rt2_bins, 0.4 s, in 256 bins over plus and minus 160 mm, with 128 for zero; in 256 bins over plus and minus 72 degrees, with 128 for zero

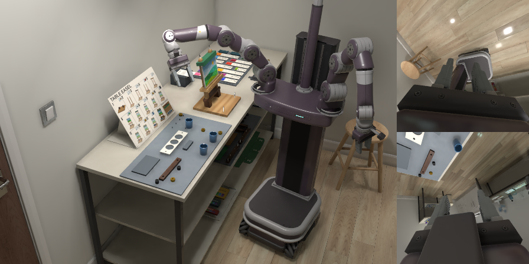R 483 -397 1175, 19 56 -80, -85 51 15, 61. L 192 410 949, -25 9 -96, 84 -47 -27, 40. Base. Camera 1945 701 2112, -68 -48 -56, -57 82 0

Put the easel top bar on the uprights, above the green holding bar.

0 128 128 128 128 128 128 89 128 128 128 128 128 128 146 131 119 140
